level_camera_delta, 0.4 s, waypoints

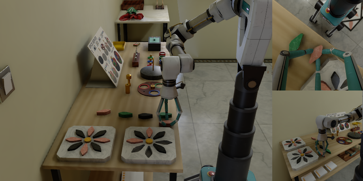R 131 764 1099, 0 100 0, 6 0 -100, 27, tips 0 -21 199, 16 12 199, -16 11 199. Camera 784, -1 47 88, 100 2 0

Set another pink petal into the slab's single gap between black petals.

R499480496500500500485t500518494i482484493m516487494
